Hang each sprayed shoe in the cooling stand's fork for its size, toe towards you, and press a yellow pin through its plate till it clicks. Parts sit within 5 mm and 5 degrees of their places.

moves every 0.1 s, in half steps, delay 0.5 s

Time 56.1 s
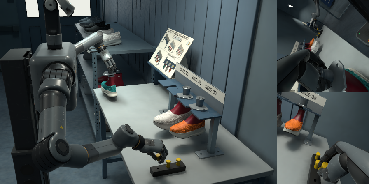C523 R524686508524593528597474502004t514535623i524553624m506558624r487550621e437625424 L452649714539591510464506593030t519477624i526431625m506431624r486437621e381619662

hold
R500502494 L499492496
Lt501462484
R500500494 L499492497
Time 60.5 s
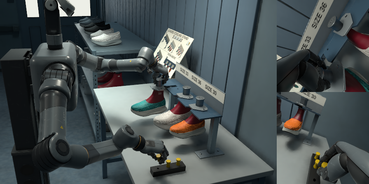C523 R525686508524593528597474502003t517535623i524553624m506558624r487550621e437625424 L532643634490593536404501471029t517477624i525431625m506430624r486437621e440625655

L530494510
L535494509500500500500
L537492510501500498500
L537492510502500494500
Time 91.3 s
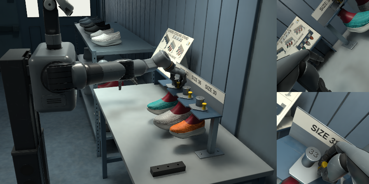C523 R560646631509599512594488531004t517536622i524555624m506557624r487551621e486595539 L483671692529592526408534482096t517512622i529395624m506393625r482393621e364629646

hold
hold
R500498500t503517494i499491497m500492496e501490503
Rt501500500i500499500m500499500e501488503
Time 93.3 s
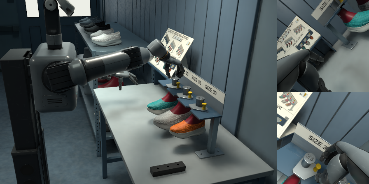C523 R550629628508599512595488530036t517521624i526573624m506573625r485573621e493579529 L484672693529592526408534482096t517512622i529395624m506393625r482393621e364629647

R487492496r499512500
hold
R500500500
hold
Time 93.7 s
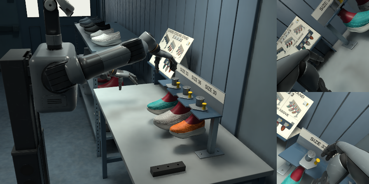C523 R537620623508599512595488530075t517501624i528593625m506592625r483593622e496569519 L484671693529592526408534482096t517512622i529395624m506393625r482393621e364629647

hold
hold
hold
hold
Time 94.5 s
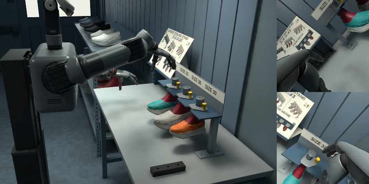C523 R535618623508599512595489530096t517488622i529606624m506607625r482607621e496567518 L484671693529592526408534482096t517512622i529395624m506393625r482393621e364629647

hold
hold
hold
hold
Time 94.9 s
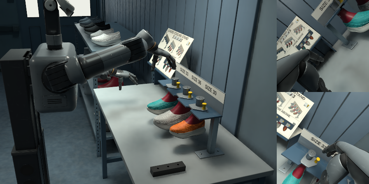C523 R535618623508599512595489530096t517488622i529606624m506607625r482607621e496567518 L484671693529592526408534482096t517512622i529395624m506393625r482393621e364629647

done
